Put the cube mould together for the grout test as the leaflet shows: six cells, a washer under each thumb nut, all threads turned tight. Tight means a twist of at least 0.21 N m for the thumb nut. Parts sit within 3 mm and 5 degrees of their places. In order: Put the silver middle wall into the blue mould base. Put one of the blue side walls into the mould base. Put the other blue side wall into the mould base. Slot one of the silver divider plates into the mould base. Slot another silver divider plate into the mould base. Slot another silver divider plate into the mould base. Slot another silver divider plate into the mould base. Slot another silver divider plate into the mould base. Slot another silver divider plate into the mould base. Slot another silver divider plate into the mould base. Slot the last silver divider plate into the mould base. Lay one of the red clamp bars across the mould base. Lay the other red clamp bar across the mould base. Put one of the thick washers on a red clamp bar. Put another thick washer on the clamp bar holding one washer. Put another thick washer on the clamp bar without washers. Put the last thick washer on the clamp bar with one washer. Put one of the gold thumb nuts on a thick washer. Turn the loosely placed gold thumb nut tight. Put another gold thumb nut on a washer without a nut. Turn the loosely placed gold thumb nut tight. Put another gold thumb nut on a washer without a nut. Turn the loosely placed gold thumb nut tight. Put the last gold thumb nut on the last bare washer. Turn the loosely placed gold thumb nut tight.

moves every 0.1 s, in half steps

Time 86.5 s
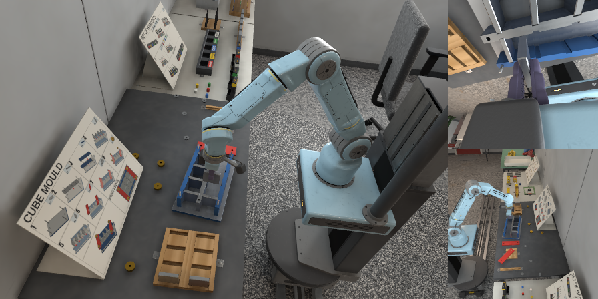C546 R510702417498600500520500598009e571604438

R520524533
R509524513
R503514505
R501506502
R499504498
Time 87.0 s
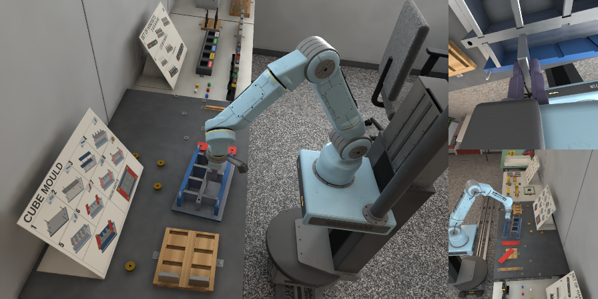C546 R512707420499600500520500598009e571604439

hold
hold
R502502499501500497500
R503504498
R501504497
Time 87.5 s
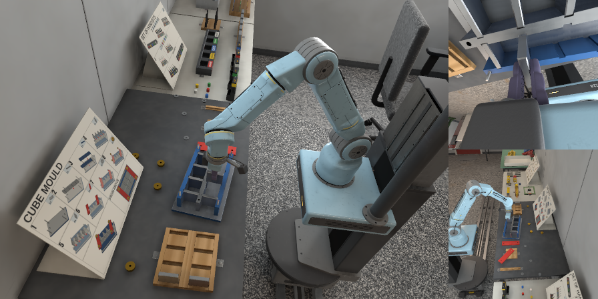C546 R512708419500600501520499598009e570605439

R500504500
R500506500
R500508500
R500508500
R500508500
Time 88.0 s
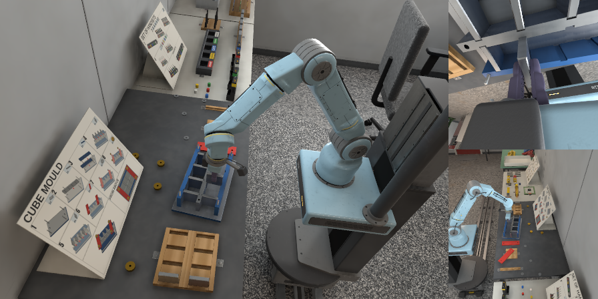C546 R512710419500600501521499598009e569606439

hold
hold
hold
R500516500
R500534500
R500542500
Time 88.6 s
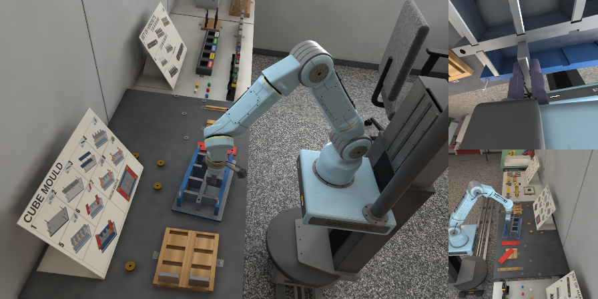C546 R512714419500600501520499598009e567608438

R502538499
R502530499
R500522500502500499513
R500510500
R500502500500500500500
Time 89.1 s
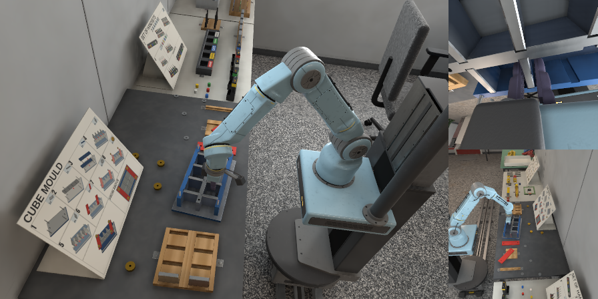C546 R512721419500600501521499598020e563611437

hold
hold
hold
R501480497
R500460493
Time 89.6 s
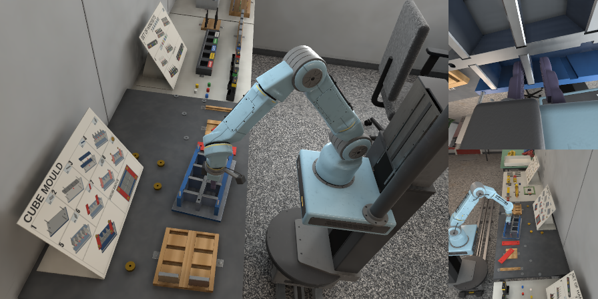C546 R512718419500600501521499598022e564610437

R498446479
R496444462
R494458434500498500500
R490474410500496500500
R488490397500494500500
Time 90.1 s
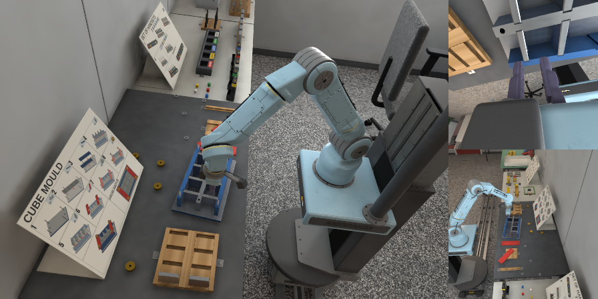C546 R510707402500600501519499598022e568608431

R489496396500494500500
R491500395
R490502393498496501500
R490500393498494501500
R490500393
